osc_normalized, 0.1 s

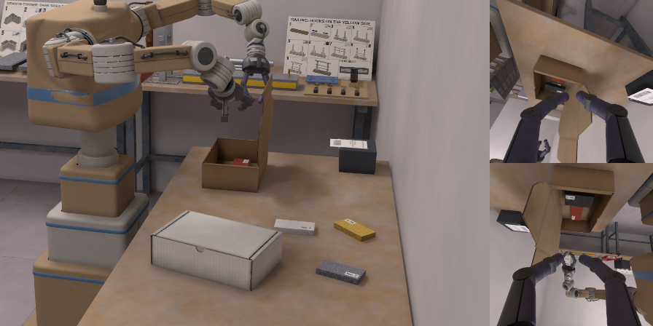R 445 -144 253, 2 81 -58, -100 -3 -8, 23, tips 0 -20 146, 0 20 147. L 451 228 181, 11 -57 -82, 92 37 -14, 10, tips 0 15 145, 0 -11 144. Base. Camera 785 -2033 786, -15 93 -34, 98 17 3

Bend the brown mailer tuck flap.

[0.097, 0.009, 0.083, 0.029, -0.009, 0.003, 0.63, 0.000, 0.000, 0.000, 0.000, 0.000, 0.000, 0.063, -0.018, 0.029, -0.043, -0.057, -0.089, 0.62, 0.000, 0.000, 0.000, 0.000, 0.000, 0.000, 0.000, 0.000, 0.000]
